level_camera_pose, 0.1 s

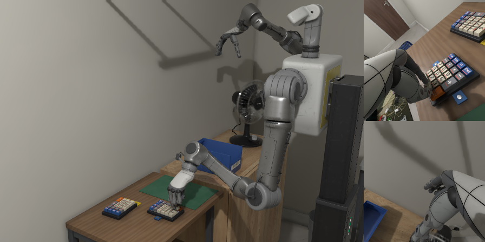R 237 265 1993, 0 100 0, -80 0 60, 104, tips 9 -10 133, 25 112 135, 7 113 135, -11 113 131. L -17 800 1409, 0 100 0, 60 0 80, 4, tips 16 -35 134, 17 -63 136, 7 -47 73, -11 -45 65. Base. Camera 1647, 0 30 95, 100 -1 0
R559566748500600500420500560104t500500500i500500500m500500500r500500500 L496700602500600500560500580004t500500500i500500500m500500500r500500500 B500500500

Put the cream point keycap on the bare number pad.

L495701602500600500561500579000t500494499i501506498
